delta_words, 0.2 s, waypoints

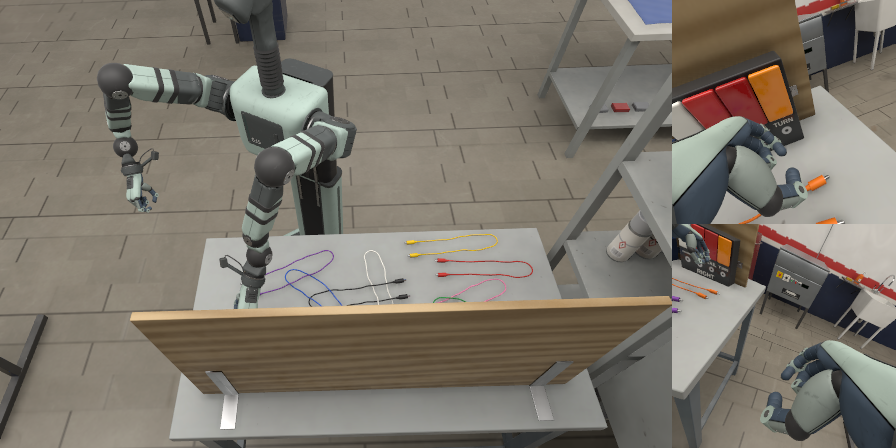R -623 1093 879, 41 91 -10, -25 0 -97, 10, tips 14 24 91, 15 55 92, 5 37 63, -9 34 56. L -318 1147 517, -50 86 -8, -18 -1 98, 10, tips 15 -24 91, 15 -55 92, 5 -36 62, -9 -34 56. Base. Camera 1247, -2 81 59, 100 3 0

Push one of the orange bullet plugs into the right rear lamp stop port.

R right 0 open 1t500499500i500500500m500500501r500500500 L right 3 down 54 near 4 ccw 1 tipleft 1 close 1t500501500i500500500m500500501r500500500 B500500500
